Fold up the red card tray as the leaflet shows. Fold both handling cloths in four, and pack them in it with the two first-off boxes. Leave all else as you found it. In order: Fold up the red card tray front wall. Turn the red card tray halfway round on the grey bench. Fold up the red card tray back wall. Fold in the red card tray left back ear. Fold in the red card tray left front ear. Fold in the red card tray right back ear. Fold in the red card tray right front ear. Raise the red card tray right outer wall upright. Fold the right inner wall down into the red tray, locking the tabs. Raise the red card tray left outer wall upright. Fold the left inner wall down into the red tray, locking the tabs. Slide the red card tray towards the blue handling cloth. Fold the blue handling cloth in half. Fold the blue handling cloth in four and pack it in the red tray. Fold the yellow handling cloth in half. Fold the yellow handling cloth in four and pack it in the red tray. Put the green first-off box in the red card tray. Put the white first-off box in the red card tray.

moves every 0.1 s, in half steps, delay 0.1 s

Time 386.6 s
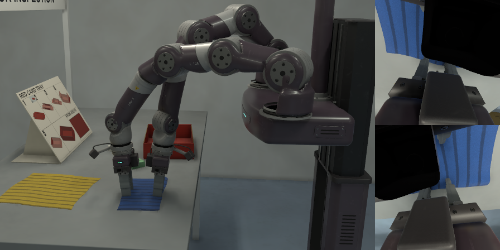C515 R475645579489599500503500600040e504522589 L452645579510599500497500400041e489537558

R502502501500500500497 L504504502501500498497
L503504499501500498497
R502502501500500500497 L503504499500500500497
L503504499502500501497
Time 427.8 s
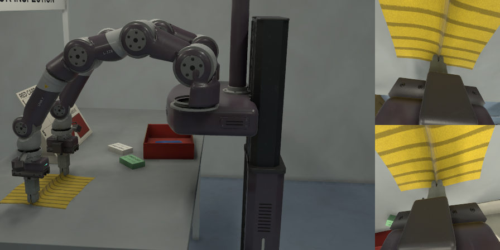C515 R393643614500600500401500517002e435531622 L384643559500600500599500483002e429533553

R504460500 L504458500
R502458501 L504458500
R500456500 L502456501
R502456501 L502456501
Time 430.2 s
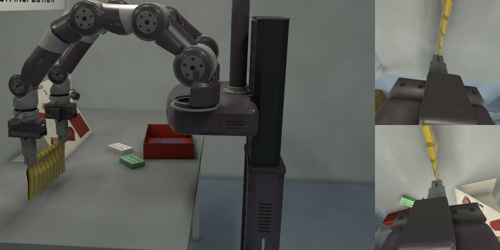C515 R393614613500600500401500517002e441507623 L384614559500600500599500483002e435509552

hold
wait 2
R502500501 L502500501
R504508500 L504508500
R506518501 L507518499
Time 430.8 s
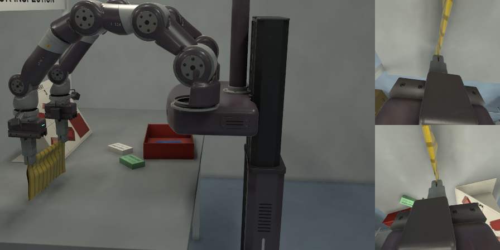C515 R393614614500600500401500517002e441507623 L384614559500600500599500483002e435509552

R509524500 L509524500
R512526499 L512526499
R519526498 L519526498
R526524496 L524524496
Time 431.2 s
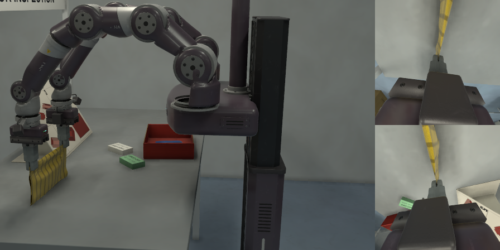C515 R394619613500600500401500517002e440510622 L385619559500600500599500483002e434512552

R530524496 L528522495
R531524494 L531524494
R531524494 L533526495
R533526495 L533526495
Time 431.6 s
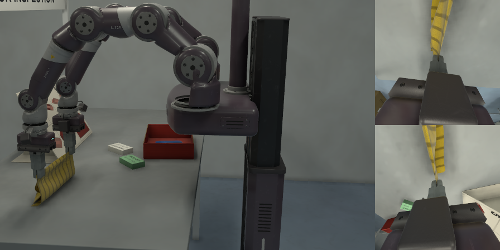C515 R400625612500600500401500517002e440511621 L391625558500600500599500483002e435513552

R533526495 L533526495
R533526495 L534526493
R533526495 L531526494
R533528495 L533528495
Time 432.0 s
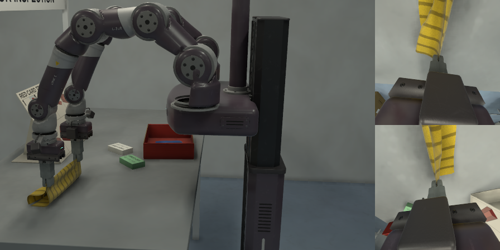C515 R406631611500600500401500517002e441513620 L398631557500600500599500483002e435515552

R533526495 L533526495
R533526495 L531526494
R528524495 L529524494
R530522496 L531524494
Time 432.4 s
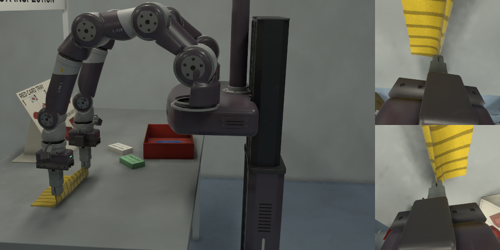C515 R413637610500600500401500517002e441516618 L404637556500600500599500483002e435517551

R527520495 L526520496
R524518496 L523518497
R523516497 L524516496
R519514498 L520514496
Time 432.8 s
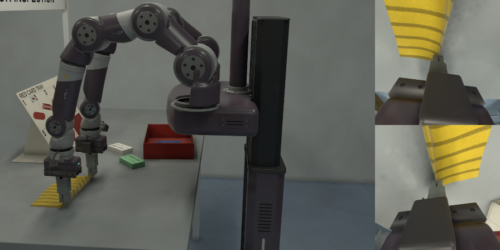C515 R418642609500600500401500517002e442519616 L409642555500600500599500483002e436520551

R513508500 L512508499
hold
L502498501
hold
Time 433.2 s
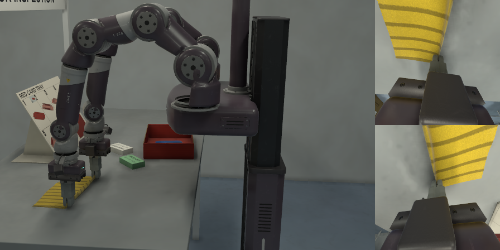C515 R421644609500600500401500517002e442520615 L412644554500600500599500483002e436521551

R502498501500500500524 L503498499500500500524
hold
L502498501
hold
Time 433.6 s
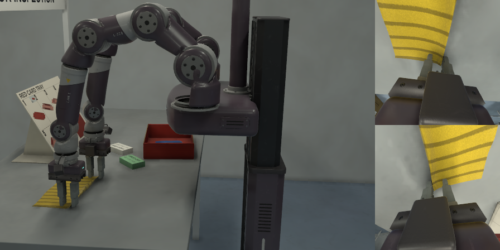C515 R421644609500600500401500517026e442520615 L412644554500600500599500483026e436521551

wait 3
R509498500 L509498500
R516496499 L516496499
R524496496 L523496497
R525496494 L527496495
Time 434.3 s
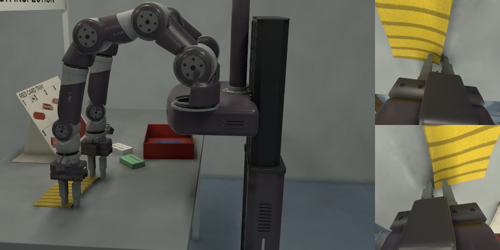C515 R423644609500600500401500517026e442519615 L414644554500600500599500483026e436520551

R527494495 L528494495
R523490497 L524490496
R516478499 L516478499
R512468499 L510466498
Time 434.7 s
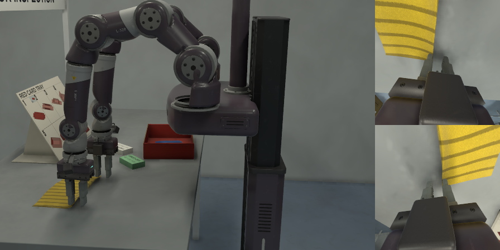C515 R428642608500600500401500517026e444517613 L419642553500600500599500483026e438518551

R507464499500504500500 L506462501500504500500
R504468500500508500500 L504466502500508500500
R503476499499512502500 L499478502500514500500
R503486499499518502500 L494486499500518500500
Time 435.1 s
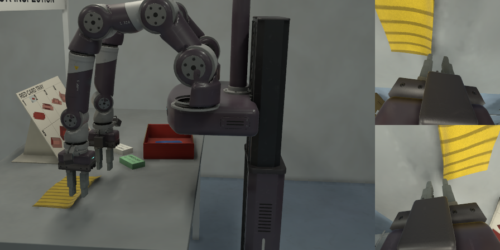C515 R429635607499600500402499521026e446511614 L420635553500600500598500479026e440512550

R501494498 L496494500500514500500
R500498500500504500500
R502498501
L502498501
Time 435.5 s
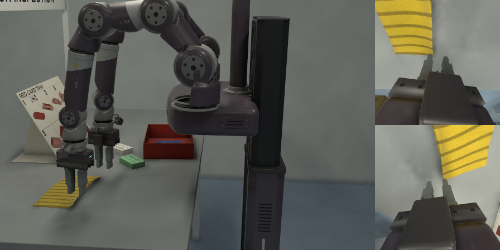C515 R428634607499600500404499528026e447509614 L419634553500600500596500472026e440510550

hold
Re502502501 Le488498501
hold
hold
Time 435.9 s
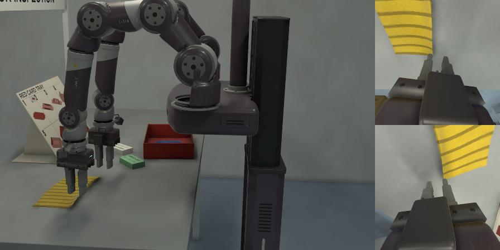C515 R429634607499600500404499527026e447509614 L419634553500600500596500472026e439510550

hold
hold
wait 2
R500496500499512502520 L497496501500512500520
R498494499499522502500 L493492501500522500500
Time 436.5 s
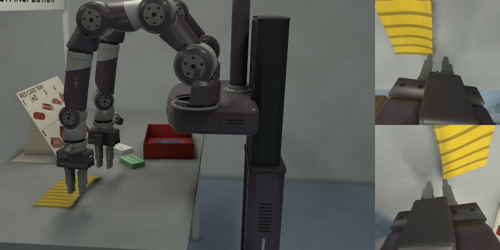C515 R429634607499600500404499528027e447509614 L419634553500600500596500471026e439510550

R499492497498528504500 L490492502500528500500
R499492497498528504500 L490492502500530500500
R501492498498530504500 L490492502500530500500
R501492498500530504500 L488490503499530502500
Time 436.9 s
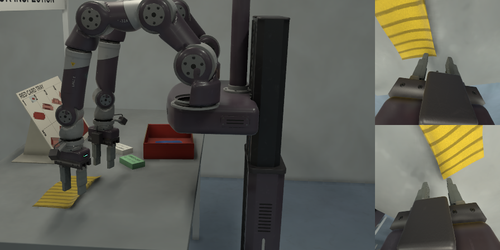C515 R428633607496600499412497547046e448508614 L416633553500600500587500451046e439510550

R500492500500530504500 L488490503499532502500
R498492499498530504500 L488490501500532500500
R498492499498532504500 L488492501500532500500
R501492498498534504500 L488492503500534500500
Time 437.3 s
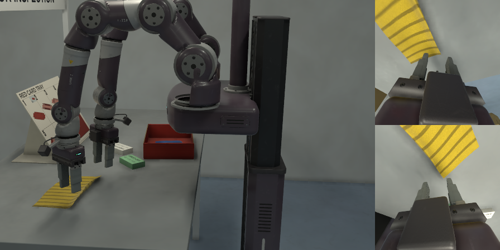C515 R427631606493600500425495566046e450507614 L413631553500600500574500432046e439509550

R499492497498532504500 L487492505500534500500
R498494495498532504500 L485492509499534502500
R495496491498532505500 L483494514499534502500
R494498489498534505500 L481498518500534500500
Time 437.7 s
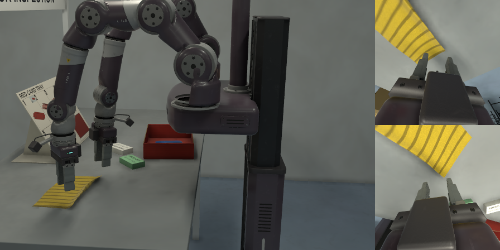C515 R427630605490600500444494582046e453507614 L410630555500600500554500416046e438509551

R494498489496534505500 L481498518500532500500
R494498489496532505500 L483498519500532500500
R494498489498532505500 L482498520500534500500
R494498489497532507500 L483498519500534500500
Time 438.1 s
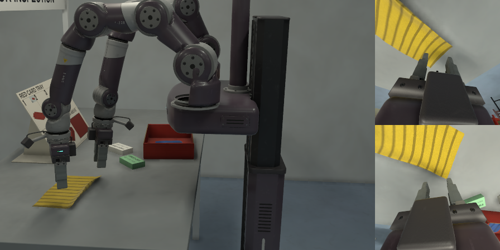C515 R425630603487599501466495594046e457508613 L406630559501600500531500405046e437510553

R494498489495532506500 L481498518501532503500
R494498489496530505500 L483498519499532502500
R496500489498530505500 L481498518500532500500
R494500489498530505500 L481498518500530500500
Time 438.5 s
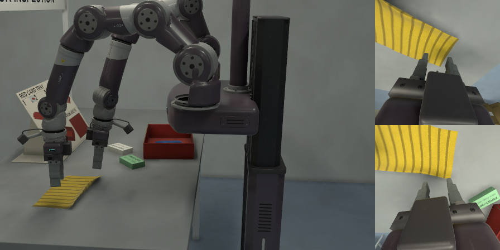C515 R423630600483599501488497599046e461511613 L401630562500600500507500400046e436512556

R496498489496530505500 L483498519500528500500
R494498489496528505500 L484498521499526502500
R491500485498522505500 L486502531499520502500
R492502479498518504500 L490504542499510502500
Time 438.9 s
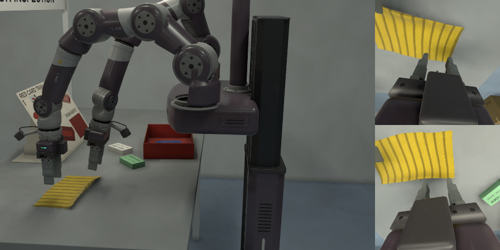C515 R422630598480598503510499599046e464513612 L397630567500600499487499401046e435514558

R488504468498512504500 L489506548500504500500
R482506461500504504500 L490504550503502499500
R482506459500500504500 L491506549
R482506459 L492504547
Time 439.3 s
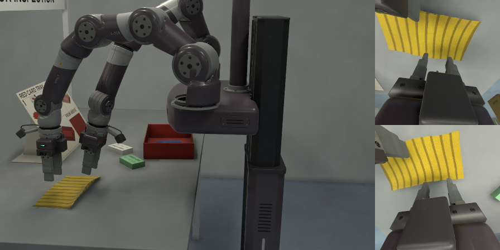C515 R418632590478597504517499599046e464517608 L394632577500600500483500401046e435518564

R482506461 L493504543
R487506466499500502500 L493504539
R492502479 L498502523
L500498509
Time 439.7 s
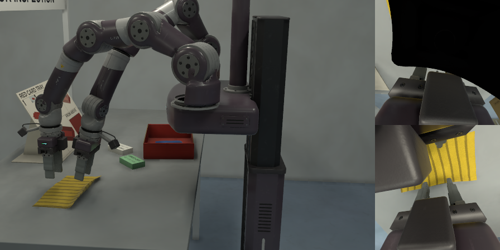C515 R415633582477597504517500599046e463521604 L392633585500600500483500401046e435522569

R503498499499498502500
hold
R502498501
hold
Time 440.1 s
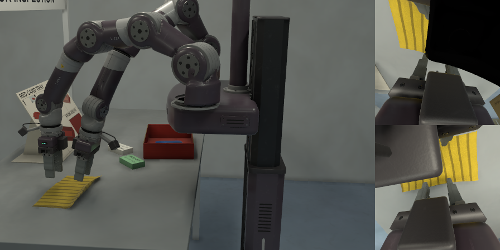C515 R415633582476597504516500599046e463521603 L392633586500600500483500401046e435523569

hold
R497504501500500504500 L503508499
R496510500501498507500 L503518497500498500500
R494514499502496510500 L504526495500496500500
R492514499502496510500 L502528495
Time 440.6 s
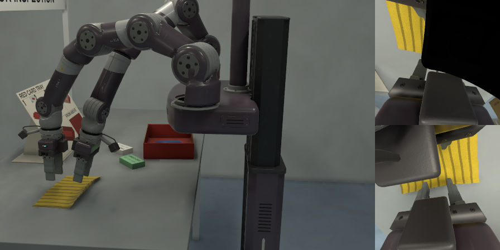C515 R414635582473596504515500599046e463523603 L393636585501600500484500401046e434524569

R492516499500498509500 L502530496499498502500
R494520499499498506500 L503530497499498502500
R497520501 L503526499
R499516502 L503522499
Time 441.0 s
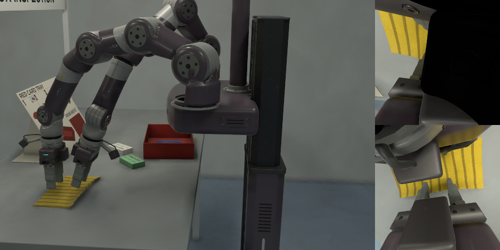C515 R412639582468595504513500599046e465528603 L393643585500600500486500401046e434530569

R500512500 L502514501
R502510501 L502508501
R505508498501500498500
R510508498501500494500
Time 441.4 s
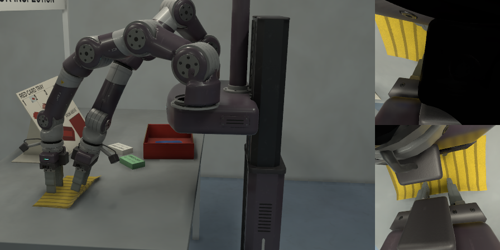C515 R412642582468595504513500599046e464531603 L393645585500600500486500401046e433533569

R512506499500500491500
R513504500498500490500
R513504500497500492500
R511504501499500493500
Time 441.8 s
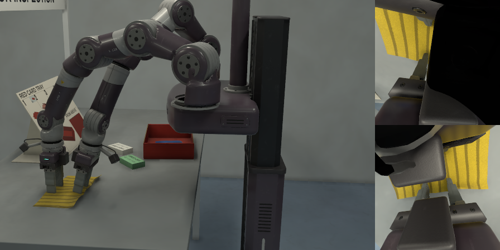C515 R414643581474596503513500599046e462531602 L393645585500600500486500401046e433533569

hold
hold
R504498502
hold
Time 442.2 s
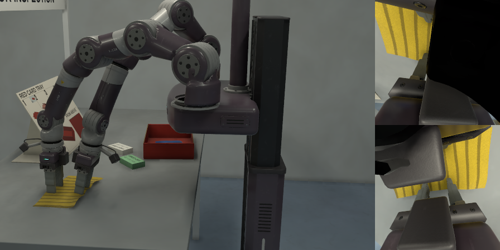C515 R415644582476597503513500599046e461530602 L393645585500600500486500401046e433533569

hold
R502500501
R503502503
R503502503
R502502501
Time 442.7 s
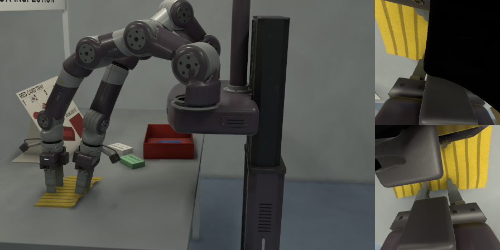C515 R415644582476597503513500599046e461530602 L393645585500600500486500401046e433533569

R502502501
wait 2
R502502501500500500497 L503502499500500500497
hold
R502502501500500500497 L502502501500500500497
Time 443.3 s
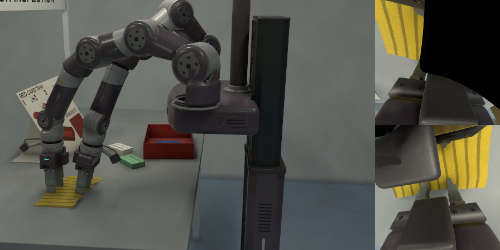C515 R415644582476597503513500599045e461530602 L393645585500600500486500401044e433533569

R502502501500500500497
R502502501500500500497 L503502499500500500497
R502502501500500500497
R502502501500500500497 L504502500500500500497
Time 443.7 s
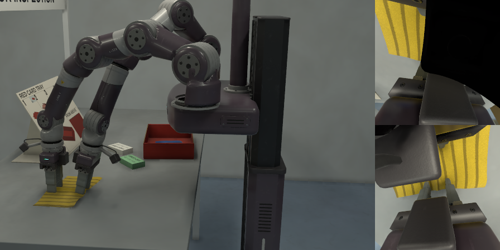C515 R415644582476597503513500599039e461530602 L393645585500600500486500401038e433533569

R502502501500500500497
R502502501500500500497 L503502499501500498497
R504502502500500500497
R504502502500500500497 L503502499500500500497
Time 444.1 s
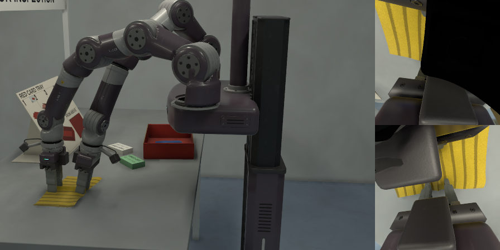C515 R415644582476597503513500599033e460530602 L393645585500600500486500401032e433533569

R502502501502500501497
R502502501502500501497 L504502502500500500497
R502502501500500500497
R503502503500500500497 L504502500500500500497
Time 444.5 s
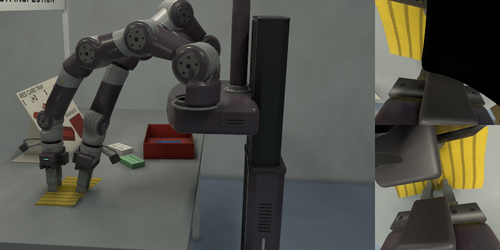C515 R415644582476597503513500599027e461531602 L393645585500600500486500401027e433533569

R503502503500500500497
R504502502500500500497 L503502499500500500497
R502502501500500500497
R502502501500500500497 L503502499500500500497
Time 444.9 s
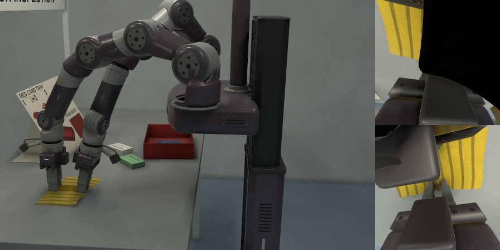C515 R415644582476597503513500599022e461530602 L393645585500600500486500401021e433533569

R502502501500500500497
R502502501500500500497 L504502500500500500497
R502502501500500500497
R502502501500500500497 L502502501500500500497
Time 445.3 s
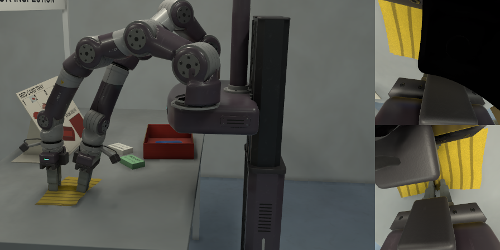C515 R415644582476597503513500599016e461531602 L393645585500600500486500401016e433533569

R502502501500500500497
R502502501500500500497 L503502499500500500497
R502502501500500500497
L504502500500500500497
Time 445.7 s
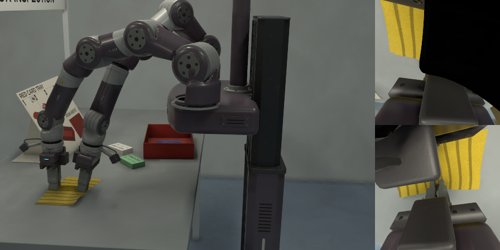C515 R415644582476597503513500599011e461531602 L393645585499600500486500401010e433533569

R504502502500500500497
L504502500501500498497
R504502502500500500497
hold
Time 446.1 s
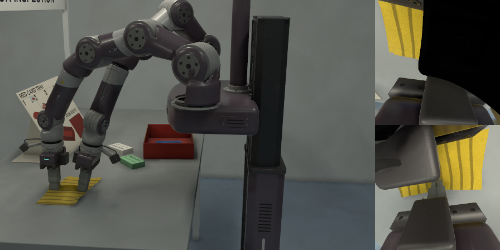C515 R415644582476597503513500599003e461530602 L393645585500600500486500401002e433533569

hold
R502502501500500500506
L503502499500500500506
hold
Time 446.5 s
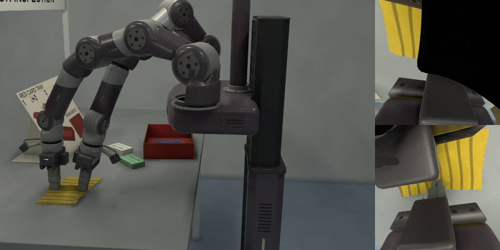C515 R415644582476597503513501599003e461530602 L393645585500600501486501401002e433533569

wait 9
R504494502 L503494499
R504484502 L503484499
R502474501 L502474501
R502470501 L502468501
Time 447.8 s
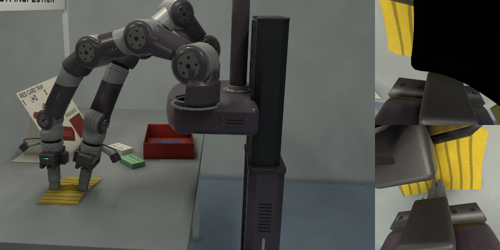C515 R415643582476597503513501599003e461529602 L393644584500600501486501401002e433532569

R502472501 L504470500
R502476501 L502476501
R502486501 L502486501
hold
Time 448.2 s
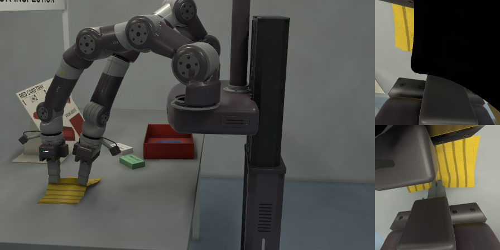C515 R415638582476597503513501599003e462524603 L393638585500600501486501401002e434527569

hold
hold
R503488499 L502488501
R503478499 L502478501
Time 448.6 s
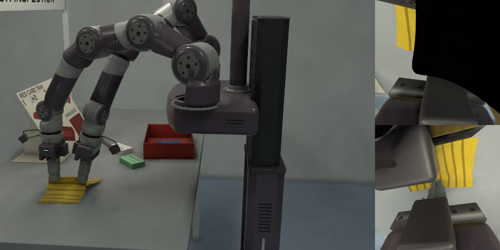C515 R415637582476597503513500599003e462524603 L393638585500600501486501401002e434526569

R502474501 L502472501
R502470501 L503470499498500499500
R502468501 L503468499
R500468500 L502468501
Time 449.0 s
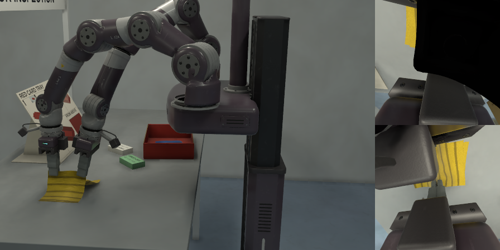C515 R415631582476597503513501599003e463519603 L393632584500600500486500401002e435522569

R502472501 L502472501
R502476501 L502476501
hold
hold
